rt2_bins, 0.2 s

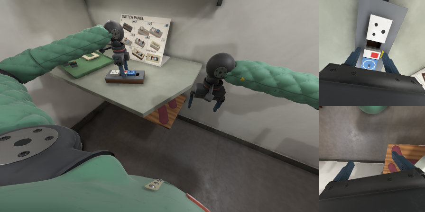R 531 -13 807, -2 -1 -100, -21 98 0, 110. L 585 475 852, 0 0 -100, 92 38 0, 64. Base. Camera 131 36 1198, 61 28 -74, 41 -91 0

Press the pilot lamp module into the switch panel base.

0 128 128 128 128 128 128 0 128 128 128 128 128 128 108 128 128 128
